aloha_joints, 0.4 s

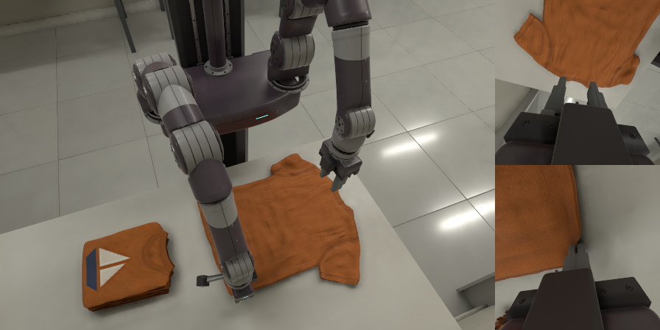R joints -7 65 17 67 0 30 -84, 536 -131 821, 1 0 -100, 100 1 1, 3. L joints -3 8 34 102 0 35 -79, 401 173 1033, 0 0 -100, -99 -15 0, 40. Torso joints 783. Base. Camera 753 -185 1732, -55 19 -82, 33 94 0
[-0.045, 0.136, 0.601, 1.787, 0.006, 0.615, -1.384, 0.42, -0.119, 1.137, 0.302, 1.161, 0.006, 0.532, -1.464, 0.03, 0.783, 0.000, 0.000, 0.000]

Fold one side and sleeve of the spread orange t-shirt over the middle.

[-0.044, 0.136, 0.601, 1.787, 0.007, 0.615, -1.386, 0.42, -0.157, 1.148, 0.294, 1.143, 0.008, 0.541, -1.478, 0.00, 0.783, 0.004, 0.009, -0.051]
